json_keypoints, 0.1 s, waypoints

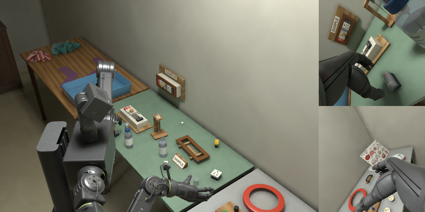R 494 -212 406, 58 72 -37, 75 -65 -9, 81, tips 13 -10 103, 18 89 104, 3 90 105, -11 90 102, -24 88 86. L 45 589 81, -13 28 -95, -79 -61 -7, 57, tips 13 -5 104, 20 -74 105, 5 -74 105, -8 -34 56, -17 -33 50. Base. Camera 384 -1130 1378, -3 83 -56, 100 1 -4
{"right": {"points": [423.9, -299.0, 450.0, 456.3, -179.5, 410.1, 531.9, -245.3, 401.2], "thumb": [12.5, -10.4, 103.3], "index": [17.7, 89.0, 104.3], "middle": [3.3, 89.6, 105.3], "ring": [-10.5, 89.9, 102.2], "little": [-23.6, 87.9, 85.7]}, "left": {"points": [61.6, 554.9, 195.3, 15.2, 565.4, 78.6, 75.7, 612.6, 84.2], "thumb": [12.7, -4.5, 104.5], "index": [19.6, -74.2, 105.3], "middle": [5.4, -73.9, 105.3], "ring": [-8.4, -34.0, 55.9], "little": [-17.3, -32.9, 49.9]}, "base": [0.0, 0.0, 0.000]}

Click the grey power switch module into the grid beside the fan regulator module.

{"right": {"points": [424.0, -299.0, 449.8, 456.4, -179.5, 410.0, 532.0, -245.2, 401.2]}, "left": {"points": [61.3, 555.6, 192.0, 14.9, 565.9, 75.3, 75.7, 613.2, 80.8], "thumb": [13.0, -4.1, 105.1], "index": [19.7, -74.8, 105.8], "middle": [5.4, -74.1, 105.3], "ring": [-8.7, -34.0, 55.7], "little": [-17.3, -33.2, 50.5]}, "base": [-0.1, 0.1, 0.000]}
